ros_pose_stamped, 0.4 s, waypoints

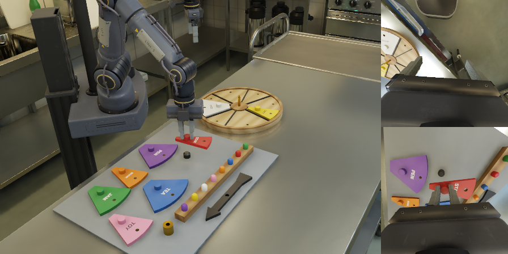R 282 -490 955, 0 0 -100, 95 -30 0, 20. L 413 113 1078, 0 0 -100, 0 100 0, 110. Base. Camera 147 -1597 1666, 11 85 -52, 98 -17 -6
right_pose: {position: {x: 0.2816, y: -0.4896, z: 0.9554}, orientation: {x: 0.807, y: 0.591, z: -0.001, w: 0.002}}
right_gripper: {position: 0.0202}
left_pose: {position: {x: 0.4134, y: 0.1130, z: 1.0780}, orientation: {x: 0.000, y: -1.000, z: -0.001, w: 0.001}}
left_gripper: {position: 0.1100}
base: {forward: 0.0000, left: 0.0000, turn_left: 0.000}

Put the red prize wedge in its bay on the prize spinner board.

right_pose: {position: {x: 0.3112, y: -0.4378, z: 0.9599}, orientation: {x: 0.650, y: 0.760, z: -0.002, w: 0.000}}
right_gripper: {position: 0.0004}
left_pose: {position: {x: 0.4132, y: 0.1130, z: 1.0781}, orientation: {x: 0.000, y: -1.000, z: -0.001, w: 0.000}}
base: {forward: -0.0001, left: 0.0001, turn_left: 0.001}
